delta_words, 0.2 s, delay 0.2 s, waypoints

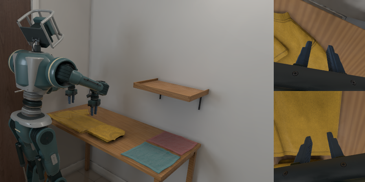R -303 671 1785, -1 100 -1, 47 1 88, 34. L -562 671 2042, 0 100 1, 47 -1 88, 34. Base. Camera 754, 2 24 97, 100 -8 0

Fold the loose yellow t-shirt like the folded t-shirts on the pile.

R right 2 tipaway 0 L right 1 up 1 tipaway 0 open 1 B525499426
